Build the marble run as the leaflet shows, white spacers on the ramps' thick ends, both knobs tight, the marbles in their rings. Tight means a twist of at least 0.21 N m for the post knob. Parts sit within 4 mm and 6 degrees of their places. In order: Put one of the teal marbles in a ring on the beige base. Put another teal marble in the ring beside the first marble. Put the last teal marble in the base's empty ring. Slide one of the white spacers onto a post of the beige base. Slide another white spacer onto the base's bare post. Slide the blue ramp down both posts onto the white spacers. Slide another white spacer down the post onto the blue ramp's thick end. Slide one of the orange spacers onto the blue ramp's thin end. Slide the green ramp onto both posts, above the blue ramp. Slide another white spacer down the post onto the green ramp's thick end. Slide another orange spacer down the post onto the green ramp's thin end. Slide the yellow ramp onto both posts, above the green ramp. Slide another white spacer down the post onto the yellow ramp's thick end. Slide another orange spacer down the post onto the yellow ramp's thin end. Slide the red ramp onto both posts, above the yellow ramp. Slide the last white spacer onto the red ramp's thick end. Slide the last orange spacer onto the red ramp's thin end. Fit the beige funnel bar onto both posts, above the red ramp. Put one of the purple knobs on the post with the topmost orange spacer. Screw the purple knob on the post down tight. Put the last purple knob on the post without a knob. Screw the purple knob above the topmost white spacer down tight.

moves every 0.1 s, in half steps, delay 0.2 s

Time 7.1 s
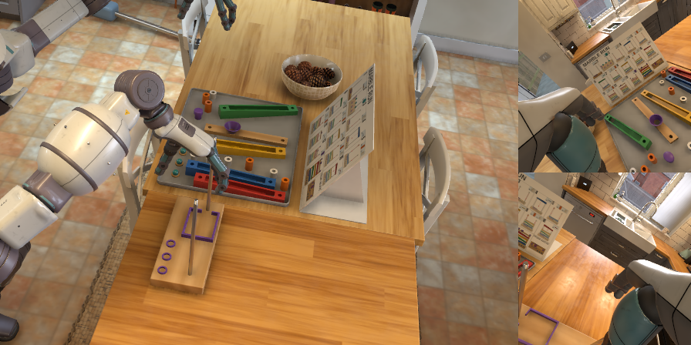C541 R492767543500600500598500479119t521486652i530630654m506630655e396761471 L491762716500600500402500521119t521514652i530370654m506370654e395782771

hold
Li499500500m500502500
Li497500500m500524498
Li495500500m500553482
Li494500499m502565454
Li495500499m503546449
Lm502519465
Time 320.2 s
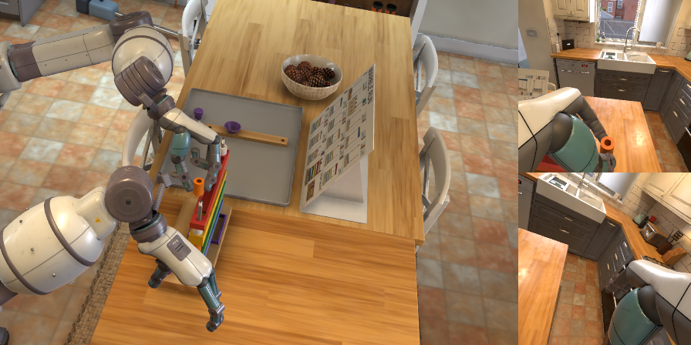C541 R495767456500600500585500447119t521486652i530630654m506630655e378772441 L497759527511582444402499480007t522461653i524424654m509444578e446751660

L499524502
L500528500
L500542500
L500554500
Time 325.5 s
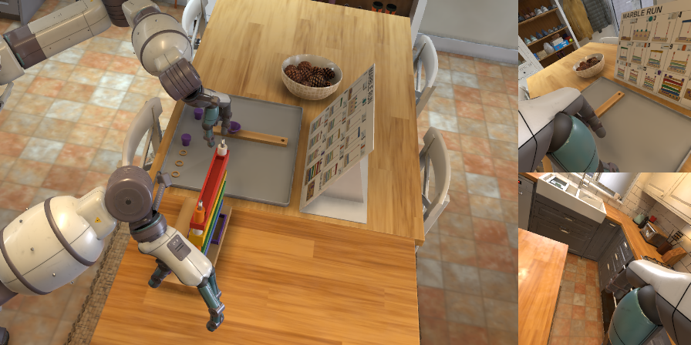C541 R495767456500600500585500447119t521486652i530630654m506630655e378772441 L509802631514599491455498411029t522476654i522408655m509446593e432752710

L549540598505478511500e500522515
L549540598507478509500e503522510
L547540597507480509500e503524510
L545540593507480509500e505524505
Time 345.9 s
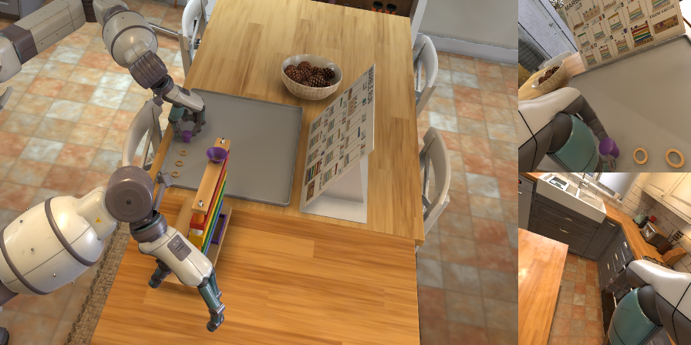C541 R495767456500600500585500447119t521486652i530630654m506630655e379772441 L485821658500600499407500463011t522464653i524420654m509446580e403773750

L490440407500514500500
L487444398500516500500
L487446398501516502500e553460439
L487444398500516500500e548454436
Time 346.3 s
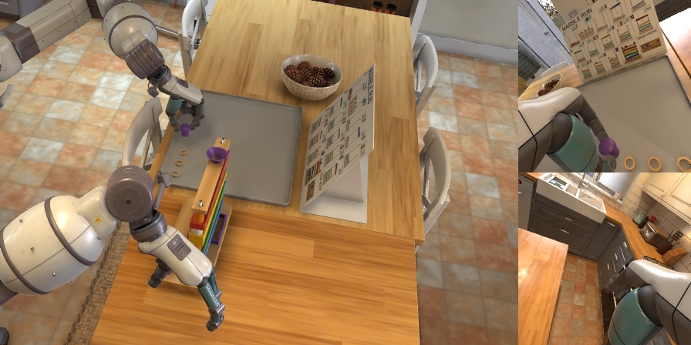C541 R495767456500600500585500447119t521486652i530630654m506630655e378772441 L483809644500600500404500470011t522464653i524420654m509445579e412765741

L487444398498516501500e547456430
L485446398498516501500e544460429
L487444398500516500500e542458428
L488444399500516500500e539458424
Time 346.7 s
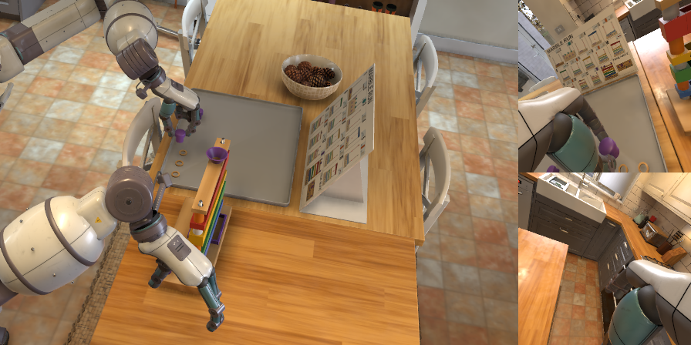C541 R495767456500600500585500447119t521486652i530630654m506630655e379772441 L480798623500600500402500482011t522464653i524420654m509445579e422756727

L487444398498516501500e536460421
L488444399498516501500e532462422
L488446399500516500500e529464421
L488444399499516498500e524462418
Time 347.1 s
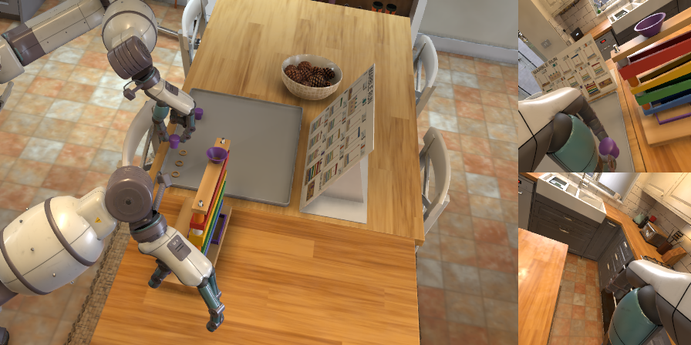C541 R495767456500600500585500447119t521486652i530630654m506630655e378772441 L478787602499600500400499493011t522464653i524420654m509445579e429747711

L485446398498514499500e522464417
L487444398498514499500e519466415
L487444398498516501500e515466415
L487446398500516500500e511468414
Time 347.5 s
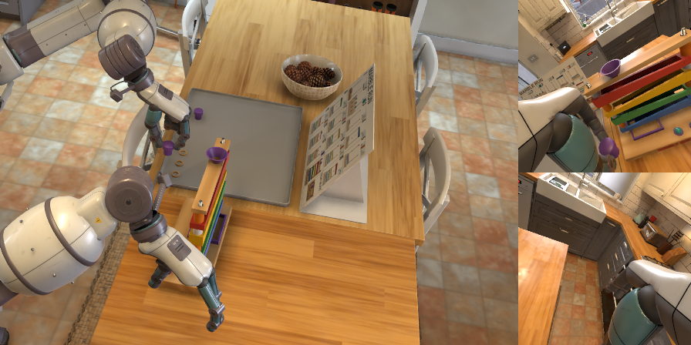C541 R495767456500600500585500447119t521486652i530630654m506630655e378771441 L475775581500600500400500503011t522464653i524420654m509445579e434740693

L487444398499516498500e508470412
L485446398499516498500e506474413
L490444399498516499500e502472412
L501448402498516501500e500478413
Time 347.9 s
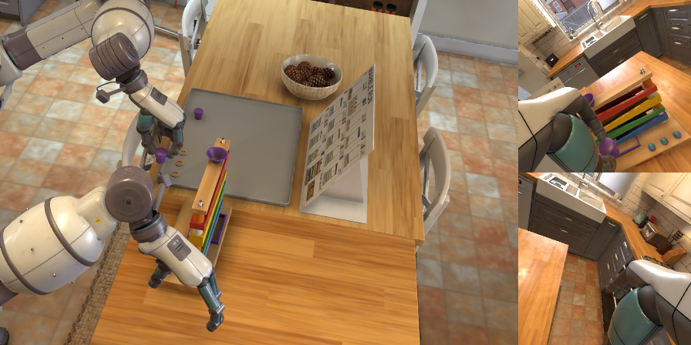C541 R495767456500600500585500447119t521486652i530630654m506630655e379772441 L472764560500600501401500515011t522464653i524420654m509445579e436733674

L522454410498518501500e501488416
L560474433499518498500e508508435
L594488458498516499500e514522454
L608500479498514499500e517528466
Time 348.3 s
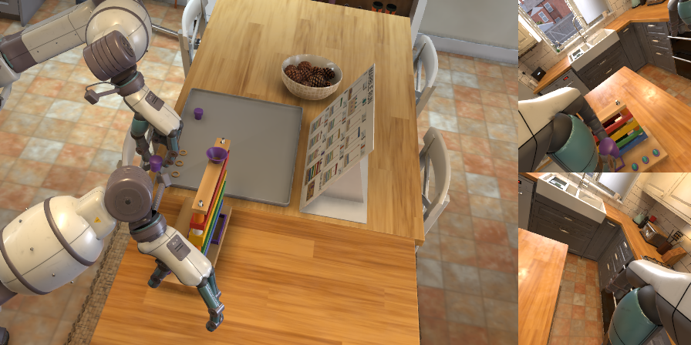C541 R495767456500600500585500447119t521486652i530630654m506630655e379772441 L474754540499600501404499527011t522464653i524420654m509445579e437731657

L602502485498514499500e515528471
L578502488498510499500
L552502491499506498500
L527502499t502490498m500499500
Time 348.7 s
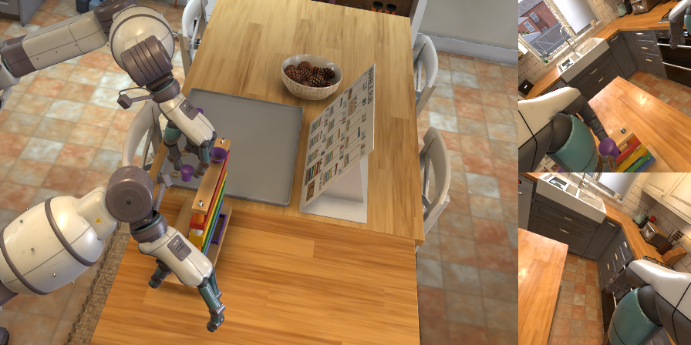C541 R496767456500600500585500447119t521486652i530630654m506630655e379772441 L494753535499600501407499537011t522464653i524420654m509445579e439736649

L511500501499502496500
hold
hold
hold
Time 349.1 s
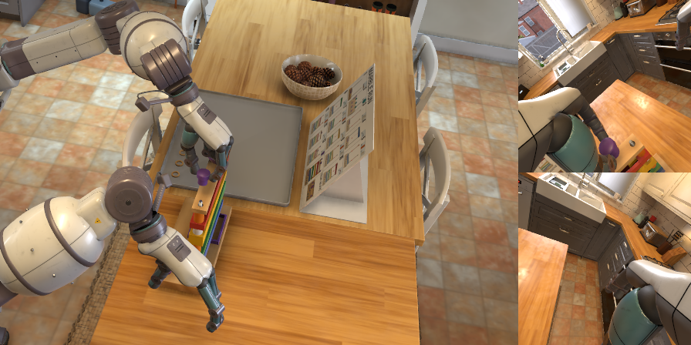C541 R495767456500600500585500447119t521486652i530630654m506630655e378772441 L499753534500600500408500539012t522464653i524420654m509444579e440737648

hold
hold
hold
hold
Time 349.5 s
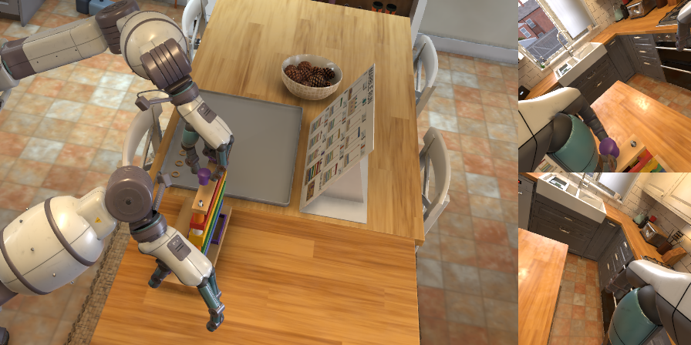C541 R495767456500600500585500447119t521486652i530630654m506630655e378772441 L499753534500600500408500539012t522464653i524420654m509444579e440737648

L497504482
L496510464
L495516454
L499518459
L497522476e499502484
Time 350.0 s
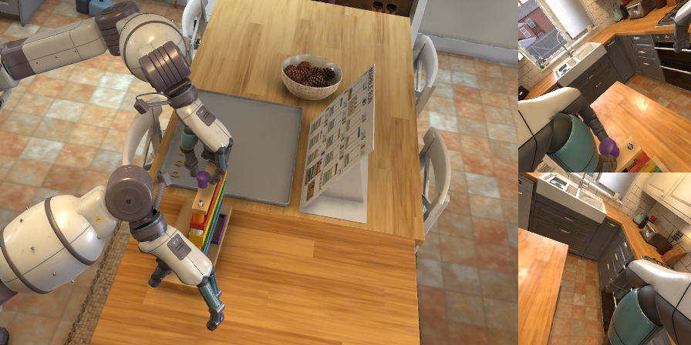C541 R495767456500600500585500447119t521486652i530630654m506630655e378772441 L499754530500600500408500539012t522464653i524420654m509444579e440737643

L500522494
L501518504
L501514502
L500512500
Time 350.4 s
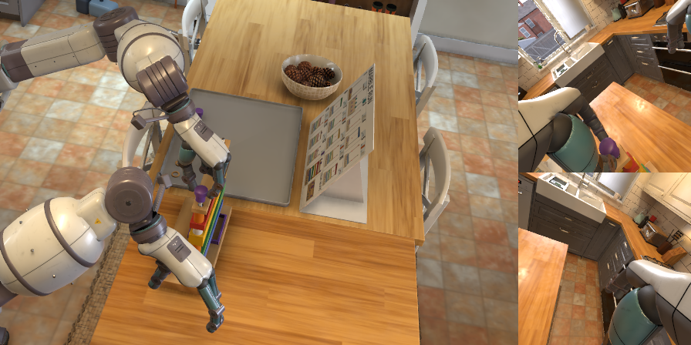C541 R495767456500600500585500447119t521486652i530630654m506630655e378772441 L499759526500600500408500539012t522464653i524420654m509444579e440739642

L499514498
hold
hold
hold
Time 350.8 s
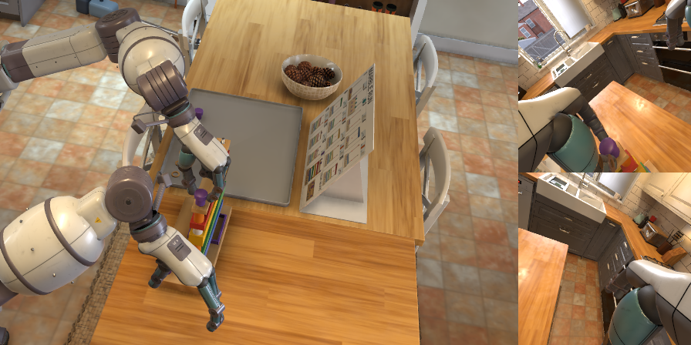C541 R495767456500600500585500447119t521486652i530630654m506630655e378772441 L499761526500600500408500539012t522464653i523420654m509444579e441740642

hold
Lt500495499i500504499m500500501
Lt500502500i500498500m500500502
Lt500505500i500496500m500500503
Lm500500503
Lm500500503
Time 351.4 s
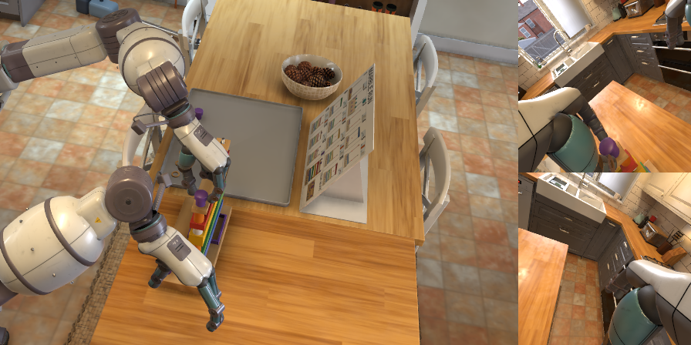C541 R495767456500600500585500447119t521486652i530630654m506630655e378772441 L499761526500600500408500539015t522466653i523417654m509444581e441740642

Lm500500503
hold
Lt500498500i500502500m500500502
Lt501494499i501505499
Lt501491499i501508499
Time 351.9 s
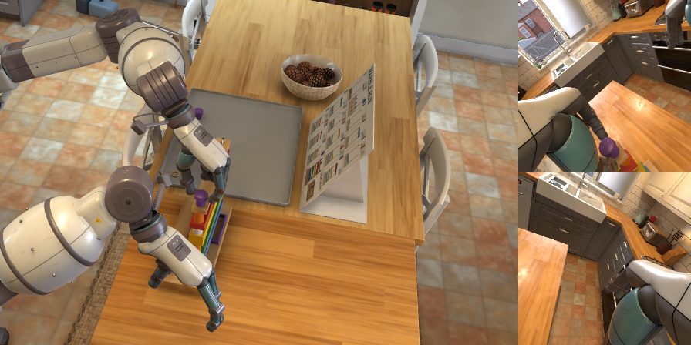C541 R495767456500600500585500447119t521486652i530630654m506630655e378772441 L499761526500600500408500539018t522468653i523416654m509444585e441740642

Lt499491499i501508499m500500501
Lt498493499i501507499
Lt497493499i503507499
Lt496493499i505508499
Lt494492499i506509498m500500501
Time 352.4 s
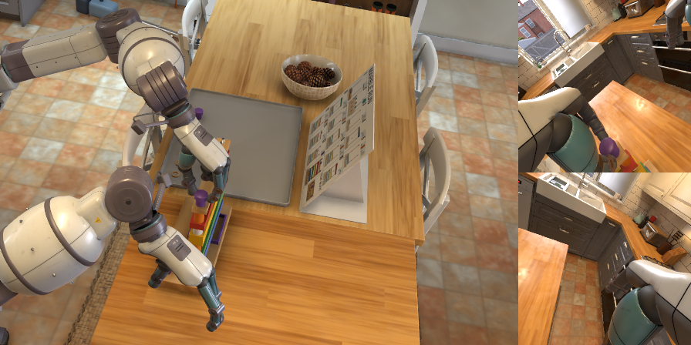C541 R495767456500600500585500447119t521486652i530630654m506630655e378772441 L499761526500600500408500539012t522464653i524419654m509444586e441740642

Lt493491499i506510498
Lt494490499i506511498
Lt495490499i505512498
Lt497490499i503512498
